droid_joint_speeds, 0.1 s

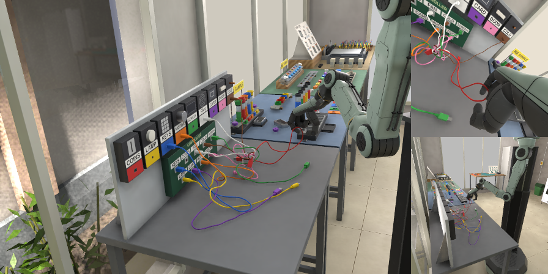R joints 105 6 108 23 -84 -37, 47 -496 963, -1 0 -100, 44 -90 0, 15, tips 22 33 128, 23 80 130, 8 53 89, -13 48 79. Torso joints 778. Base. Camera 825 767 1550, -26 -89 -36, -95 31 -8

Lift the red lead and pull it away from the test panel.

[-0.45, 0.06, 0.03, 0.09, -0.16, -0.12, 0.87, 0.000, 0.000, 0.000, 0.000, 0.000, 0.000, 0.000, 0.000, 0.000, 0.000, 0.000, 0.000, 0.000, 0.000, 0.000, 0.00]
